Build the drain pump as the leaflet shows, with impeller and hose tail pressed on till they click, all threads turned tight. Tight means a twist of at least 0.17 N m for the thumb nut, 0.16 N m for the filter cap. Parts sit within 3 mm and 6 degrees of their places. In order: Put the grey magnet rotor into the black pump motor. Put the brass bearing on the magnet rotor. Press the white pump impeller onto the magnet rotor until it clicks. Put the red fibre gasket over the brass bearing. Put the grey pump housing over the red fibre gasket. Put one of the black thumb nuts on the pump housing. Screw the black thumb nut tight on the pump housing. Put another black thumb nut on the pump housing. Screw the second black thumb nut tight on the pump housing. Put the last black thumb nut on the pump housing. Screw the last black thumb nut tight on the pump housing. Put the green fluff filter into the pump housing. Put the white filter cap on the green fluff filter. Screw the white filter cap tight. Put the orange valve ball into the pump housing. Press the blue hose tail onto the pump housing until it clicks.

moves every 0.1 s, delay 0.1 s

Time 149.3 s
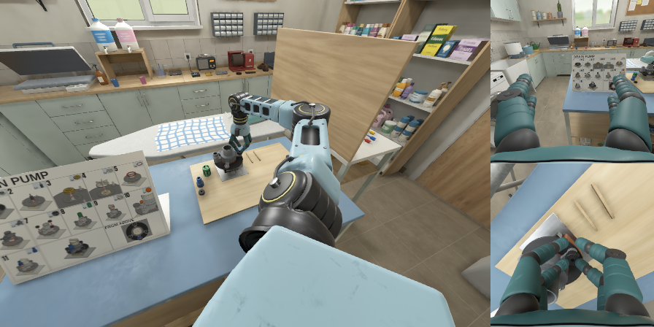C541 R496616408500600501592500462009t518487631i519512631m481512631r481487631e544554350 L391555180456507589590506544111t519566631i519434631m481434631r481566631e459611142 E435542

R509502490500576501500e513491496
R507502488500577500500r500501500
R504502487499577500500
R502502486499578500500
R500502487499578500500m500502501
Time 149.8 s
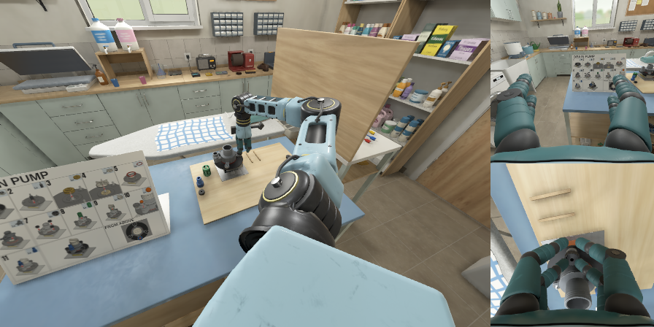C541 R498616405499600501511501401009t518487631i519512631m481511631r481487631e549549348 L391554180456507589590506544111t519566631i519434631m481434631r481566631e459611142 E435542

R498502487499574500500
R498498491499553500500
R499495495499526500500r500501501
R502494501499489499500m500503501
R504495505500458499500m500501500r500501500
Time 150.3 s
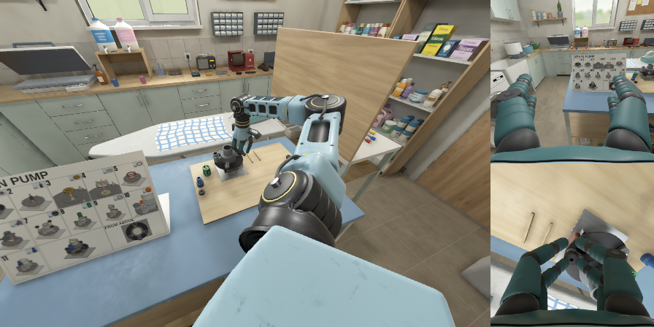C541 R498616401500600501440500420009t518487631i519512631m481513631r481487631e550547346 L391554180456507589590506544111t519566631i519434631m481434631r481566631e459611142 E435542

R504498508500438500500m500499500
R503499510500429500500
R500500511500426500500r500499500
R498499510500425500500
R495499509501425500500
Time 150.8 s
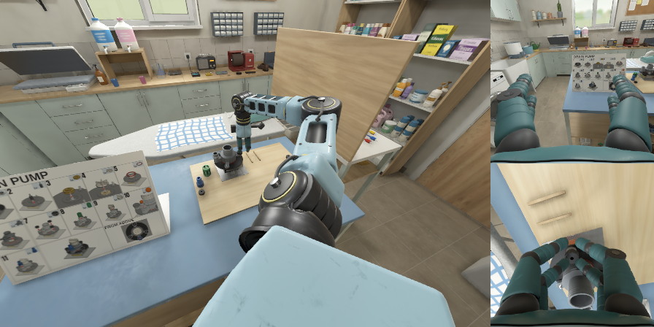C541 R498615405500600500523500403009t518487631i519512631m481512631r481488631e549549347 L391554180456507589590506544111t519566631i519434631m481434631r481566631e459611142 E435542

R494500508501429500500
R496506506501449500500
R499511504
R502514503501493500500
R504515502501508500500
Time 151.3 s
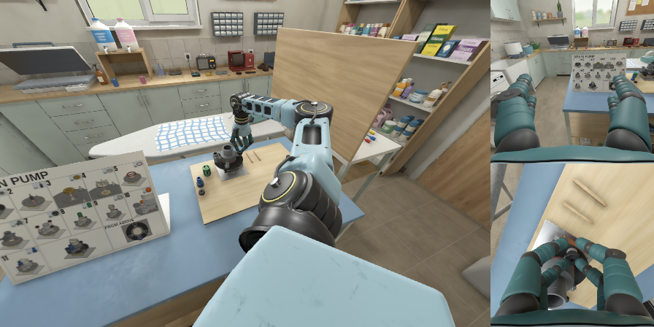C541 R497616408499600500584500445009t518487631i519512631m481512631r481487631e545552349 L391555180456507589590506544111t519566631i519434631m481434631r481566631e459612142 E435542

R507516499500529499500m500501500
R509516496500550499500r500501500
R510515492500564499500m500502501
R509515489499571499500m500502502
R506514488499573498500e510493495
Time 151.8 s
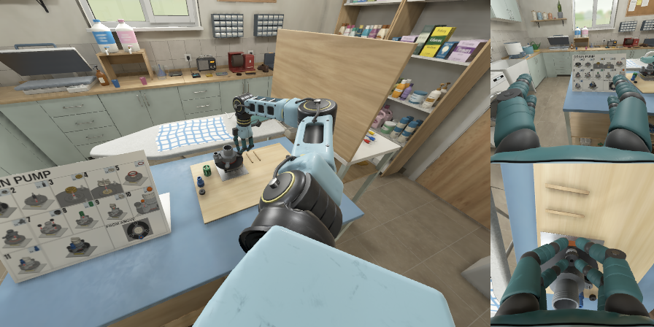C541 R499617407498600501544502410009t518487631i519512631m481511629r481486630e547551350 L391555181456507589590506544111t519566631i519434631m481434631r481566631e460612144 E435542

R504514487498570498500m500503503r500502501e508497496
R503514490498551497500r500503502
Rm500505504
Rr500504502
Rm500506504
